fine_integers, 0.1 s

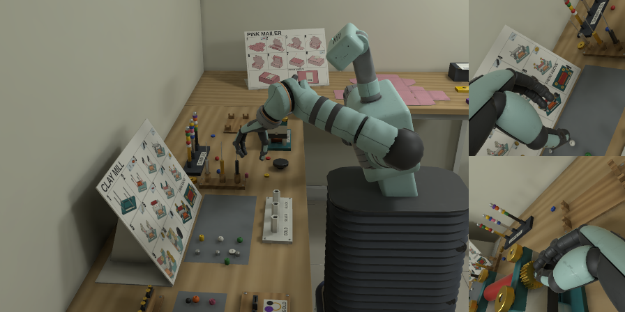R 398 -359 93, 4 100 -1, 91 -4 -41, 0, tips 13 36 102, 20 44 104, 5 45 104. L 452 355 230, 0 1 -100, -91 43 0, 40, tips 12 -13 104, 20 -66 105, 5 -66 105. Base. Camera 375 1526 783, 10 -90 -43, -100 -9 -2
39790,-35869,9269,-14056,-8794,-9198,0,1271,3604,10244,1955,4447,10384,524,4510,10373,45198,35510,22956,-16820,26488,106,4026,1249,-1299,10417,1978,-6576,10474,503,-6594,10513,0,0,0

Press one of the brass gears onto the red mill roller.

39706,-34459,9352,-14038,-8889,-9114,869,1371,3204,10344,1955,4846,10484,524,4610,10473,45206,35809,22840,-16833,26506,53,3988,1263,-1284,10396,1973,-6616,10468,500,-6605,10512,-4,0,0
